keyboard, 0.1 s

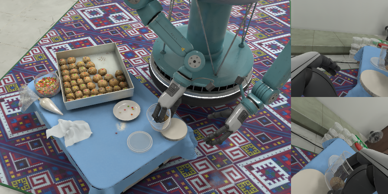R 84 793 668, -7 100 -4, -77 -8 -64, 28, tips 15 25 125, 21 68 126, 5 69 126. L 235 813 642, -74 65 18, 24 0 97, 92, tips 15 7 124, 21 -100 125, 4 -100 125. Camera 851, 1 72 70, 100 -2 0

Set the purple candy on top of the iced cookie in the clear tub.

R> d3 f1 w3 k1 q3 j1 x15 L> x1
